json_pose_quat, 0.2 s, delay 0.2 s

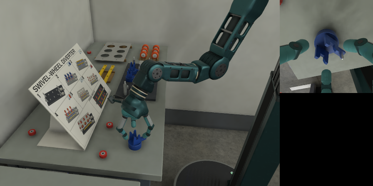R 391 357 74, 0 0 -100, -50 -86 0, 62, tips 0 -40 152, 34 19 152, -34 20 152. Base. Camera 152 900 632, 31 -78 -55, -93 -38 1
{"arm": {"position": [0.391, 0.357, 0.074], "rotation": [0.002, -0.965, 0.261, -0.001], "gripper": 0.062, "thumb": [0.000, -0.040, 0.152], "index": [0.034, 0.019, 0.152], "middle": [-0.034, 0.020, 0.152]}, "base": [0.000, 0.000, 0.000]}

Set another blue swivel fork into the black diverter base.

{"arm": {"position": [0.391, 0.356, 0.024], "rotation": [-0.003, -0.965, 0.261, 0.001], "index": [0.034, 0.020, 0.152], "middle": [-0.034, 0.019, 0.152]}}
